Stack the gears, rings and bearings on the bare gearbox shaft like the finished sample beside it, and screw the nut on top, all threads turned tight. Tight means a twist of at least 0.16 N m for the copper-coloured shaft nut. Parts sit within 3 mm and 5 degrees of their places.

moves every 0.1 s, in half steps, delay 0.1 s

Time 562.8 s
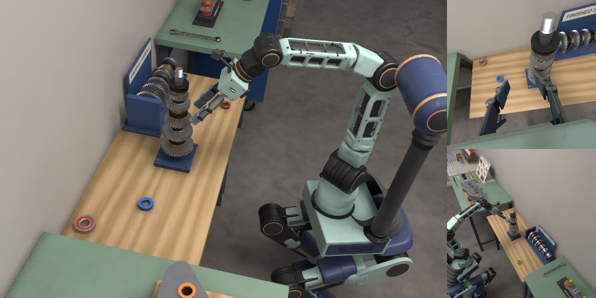C543 R501713518441580507511500599060e628674531

R463574442500484500500
R455574445500484500500
R450572447498482499500
R445570449498482499500
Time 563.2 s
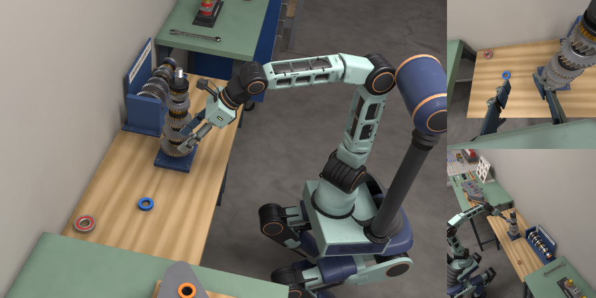C543 R493729506441580500499500600060e622673526

R442568450500482500500
R443564453499484502500
R444566455499486502500
R446564456499488502500
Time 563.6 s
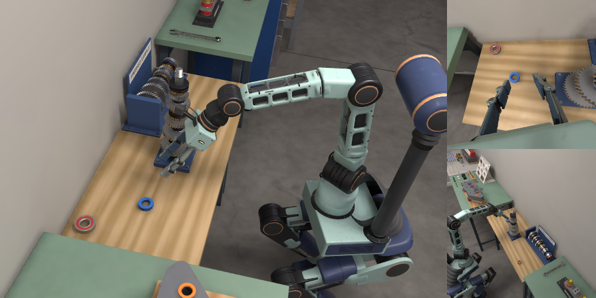C543 R479747494442581491485500599060e605674510

R448562460499488502500
R458552467500492500500
R470542475500494500500
R480532482
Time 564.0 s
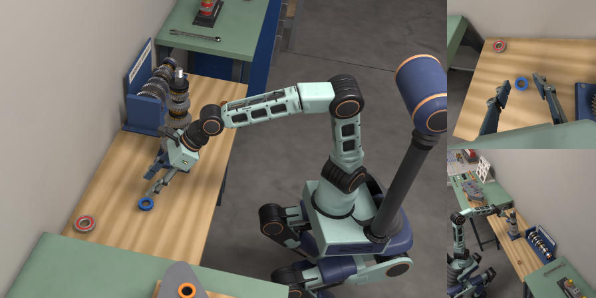C543 R470758487443581488480500598060e596678503

R488526492
R495514496
hold
hold
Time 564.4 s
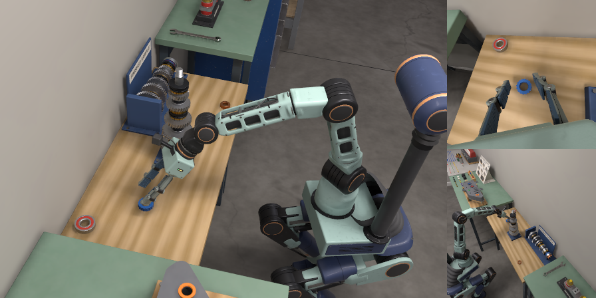C543 R468762485443581487478500598060e592680501

hold
R500502500
R498518499
R498534499
R498540499
R500536500
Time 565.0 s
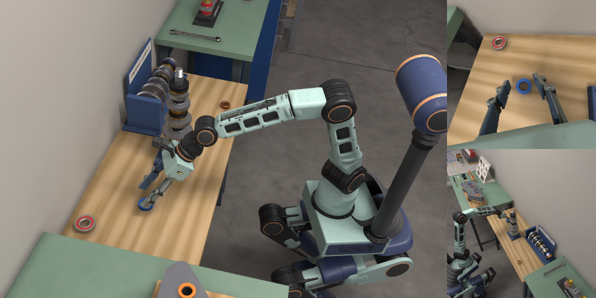C543 R467766485443581487478500598060e591680501

R500530500
R500518500
hold
hold
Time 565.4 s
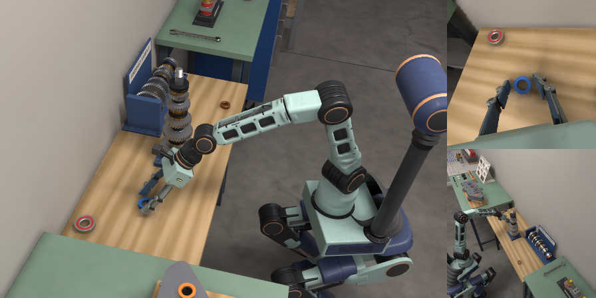C543 R467773485442581487478500598060e588681500

R500500500500500500474
hold
hold
hold
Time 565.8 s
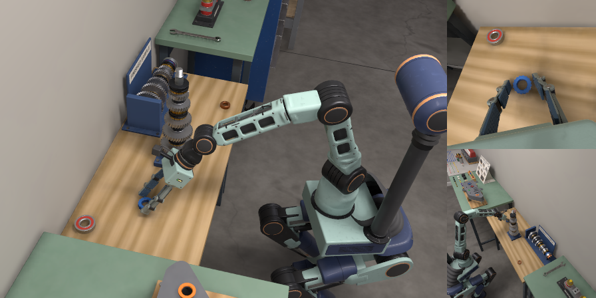C543 R467773485442581487478500598048e588681500

hold
hold
R500498500500500500493
R501486503500500500504
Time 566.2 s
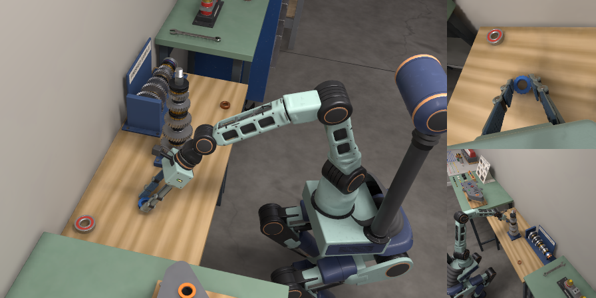C543 R467773485443581487478500598041e589681500

R502472505
R503456512500502500500
R502440519500504500500
R503422526500506500500
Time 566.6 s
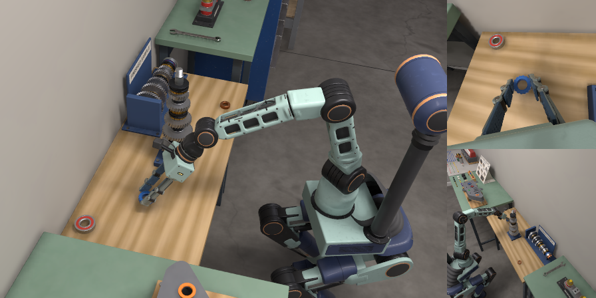C543 R468765487442581488479500598041e591680501

R503412535500508500500
R505404540500510500500
R506400543500510500500
R505400545500512500500
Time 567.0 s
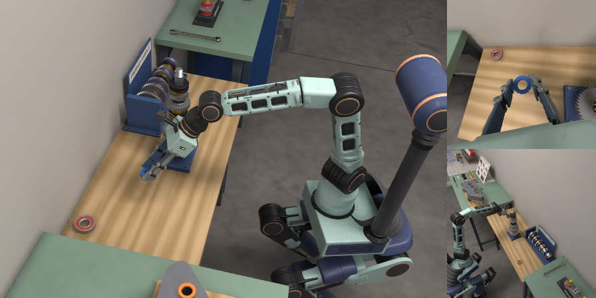C543 R469742496441581492486500599041e598677506

R505402545500512500500
R504400546502512501500
R505404545502514501500e499500497
R506404547500514500500
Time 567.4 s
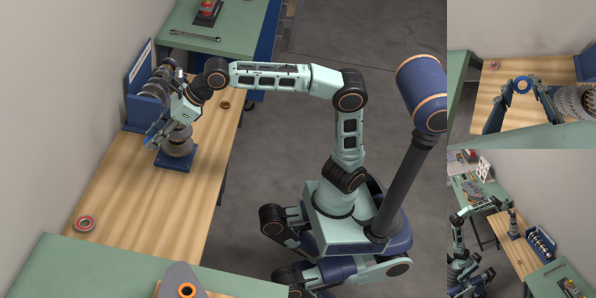C543 R470723505441581497495500600041e599676508

R507406546500512500500
R509406551500514500500
R513404551500514500500
R514408553500512500500
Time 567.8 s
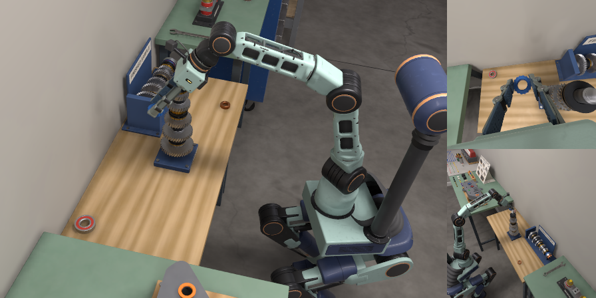C543 R473702515441581503505500600041e597677508

R517414557502510501500
R526426561502508501500
R535440566500508500500
R539466561500506500500
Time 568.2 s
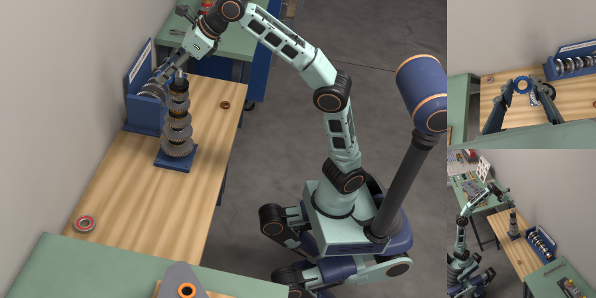C543 R478684528441581508512500599041e590679510

R538484554500504500500
R532496540
R522504528500502500500
R511504514
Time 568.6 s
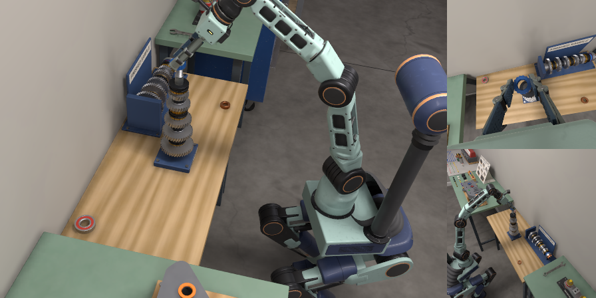C543 R486681539441581509515500599041e594677514

hold
hold
hold
hold
R500508500
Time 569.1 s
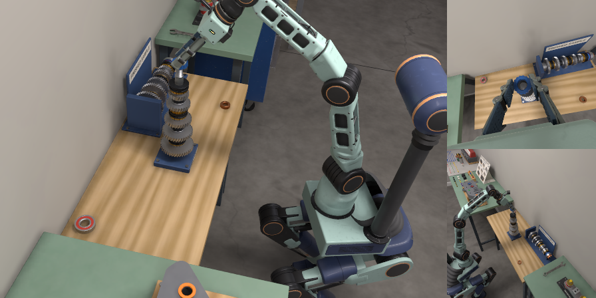C543 R486681540441581509515500599041e596676515

R501518498
R501522498
R500524500
R500524500
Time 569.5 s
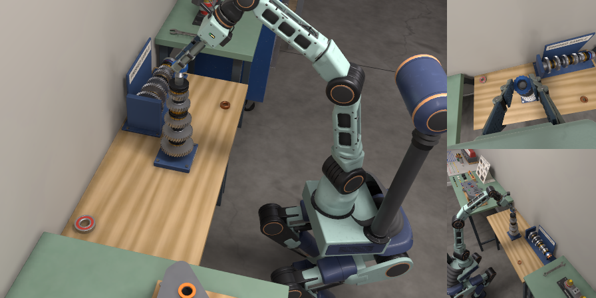C543 R487685540441581509515500599041e599675515

R500524500
R500522500
R500524500
R500524500
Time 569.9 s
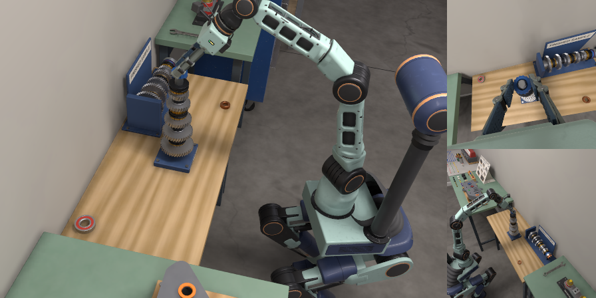C543 R486690540441581509516500599041e604674516

R501524498
R501524498
R500522500
R500512500
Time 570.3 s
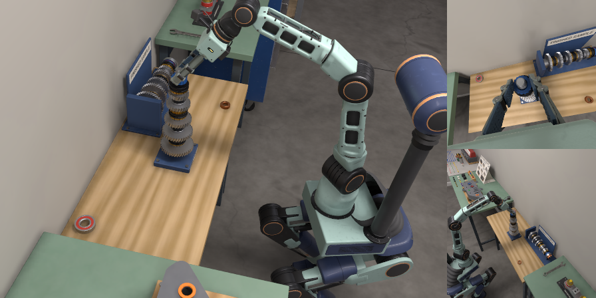C543 R486695540441580510516500599041e607674517

hold
hold
R500504500501500498517
hold
